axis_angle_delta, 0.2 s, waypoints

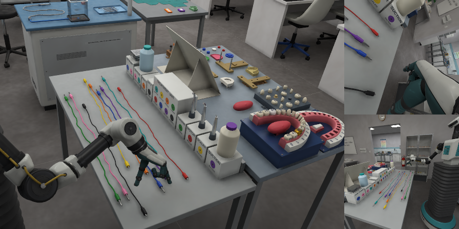R 419 -557 140, -29 -29 -91, 79 -62 -6, 72, tips 15 -12 123, 15 106 124, 6 44 74, -10 40 66, -21 39 60. Base. Camera -254 -1086 1022, 67 48 -57, 63 -77 9

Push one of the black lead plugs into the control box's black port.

position: -0.7 0.2 -1.0; rotation: -0.87 0.36 0.33 7.9; thumb: 0.0 0.0 0.0; index: 0.0 0.0 0.0; middle: 0.0 0.0 0.0; ring: 0.0 0.0 0.0; little: -0.1 0.0 0.1
